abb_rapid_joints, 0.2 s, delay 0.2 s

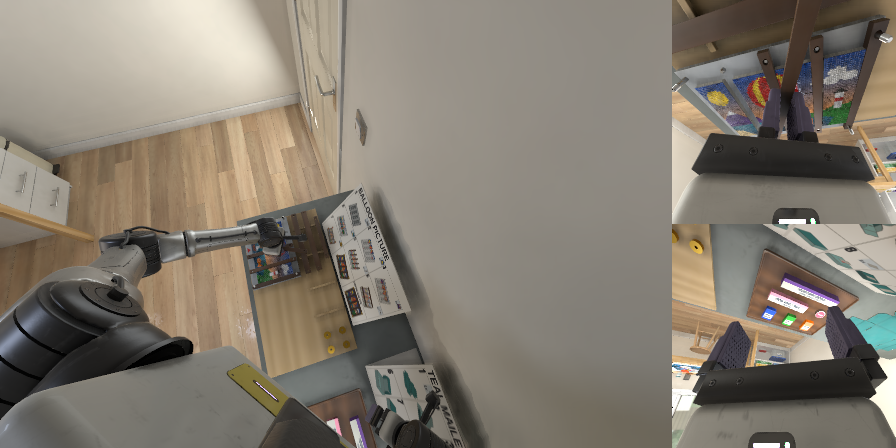R joints -48 -5 0 142 0 -106 1, 74 -211 1077, -20 7 -98, -7 -100 -6, 94. L joints 0 46 -44 91 37 -61 -29, 297 350 901, 0 0 -100, -89 -45 0, 13. Torso joints 671. Base. Camera 207 31 1795, 30 20 -93, 56 -83 0
T_ROB_R: MoveAbsJ [-48.0,-4.6,-0.1,141.8,0.4,-105.7,0.6], vmax, fine, tool0;
T_ROB_R: g_MoveTo 94.0;
T_ROB_L: MoveAbsJ [0.3,46.2,-44.3,91.0,36.8,-61.0,-28.6], vmax, fine, tool0;
T_ROB_L: g_MoveTo 12.9;
Set_torso [671.4];
Set_base [0.0,0.0,0.0];

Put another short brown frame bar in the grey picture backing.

T_ROB_R: MoveAbsJ [-48.0,-4.5,-0.1,141.7,0.4,-105.6,0.6], vmax, fine, tool0;
T_ROB_L: MoveAbsJ [-3.3,47.9,-35.0,80.5,44.6,-54.7,-22.1], vmax, fine, tool0;
T_ROB_L: g_MoveTo 0.0;
Set_base [-0.1,-0.1,0.0];
